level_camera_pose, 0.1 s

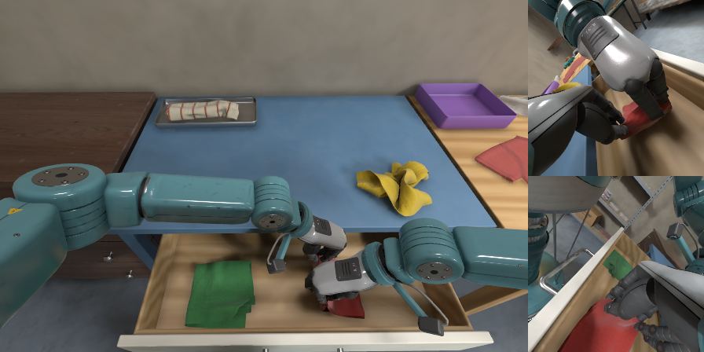R 118 519 144, -3 100 0, -100 -3 7, 2, tips 14 33 125, 22 49 125, 4 51 125. L 123 520 224, 4 100 0, -100 4 -8, 0, tips 17 -35 124, 21 -50 125, 4 -50 125. Base. Head 0 49. Camera 1268, 0 75 66, 100 0 0
R529630286497600500400497507002t500500500i500500500m500500500 L531630306504600500400504492000t500500500i500500500m500500500 B500500500 E500500

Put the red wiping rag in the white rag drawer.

R525633286496600501400496507000t502519494i498490496m501495497 L526633306504600500400504493000t499487496i498509497m500504498
